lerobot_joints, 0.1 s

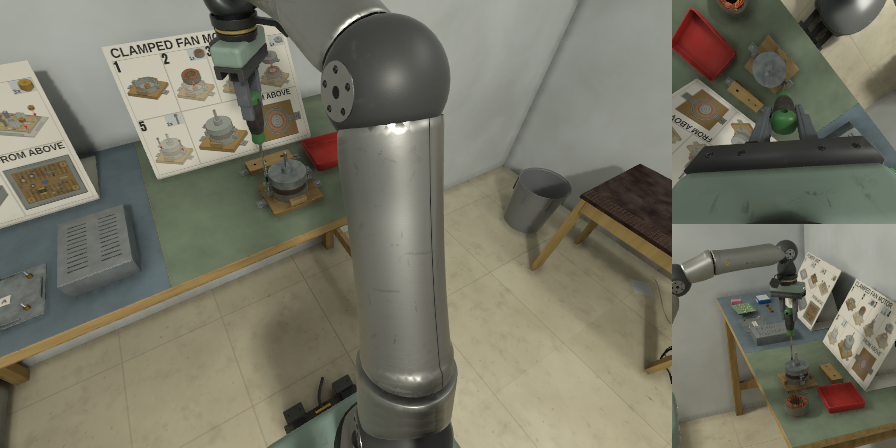R joints 21 22 27 69 -10 91 -46, 570 -28 237, 0 0 -100, -76 65 0, 32. Torso joints 329. Base. Camera 2 112 539, 59 -33 -74, -48 -88 0
{"j1.pos": 21.1, "j2.pos": 22.3, "j3.pos": 27.1, "j4.pos": 69.2, "j5.pos": -10.1, "j6.pos": 90.5, "j7.pos": -45.6, "grip.pos": 29, "t1.pos": 329.0, "forward.pos": 0.0, "left.pos": 0.0, "turn_left.pos": 0.0}

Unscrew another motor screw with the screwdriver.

{"j1.pos": 17.5, "j2.pos": 22.0, "j3.pos": 21.8, "j4.pos": 68.7, "j5.pos": -8.0, "j6.pos": 90.7, "j7.pos": -18.8, "grip.pos": 22, "t1.pos": 329.0, "forward.pos": 0.2, "left.pos": 0.0, "turn_left.pos": 0.0}
